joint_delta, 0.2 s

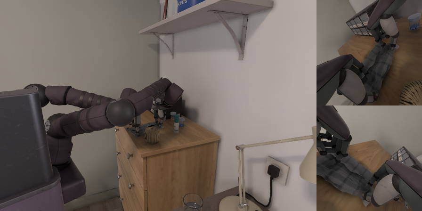R joints -12 -68 -61 97 -37 73 -61, -31 -697 28, 9 -3 -100, 99 -9 9, 0, tips 15 33 141, 15 47 142, 7 37 66, -9 37 57, -23 35 52. L joints -85 82 47 61 -85 74 102, -24 -558 17, -2 -7 -100, -79 62 -3, 14, tips 15 -20 140, 15 -64 141, 7 -35 79, -9 -32 70, -23 -31 63. Torso joints 497. Camera -785 -61 410, 74 -62 -26, -64 -77 0

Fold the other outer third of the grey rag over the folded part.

Rt502520493i504481490m500500500r500500500l500500500 L500501497503498497504499t500500500i500500500m500500500r500500500l500499499
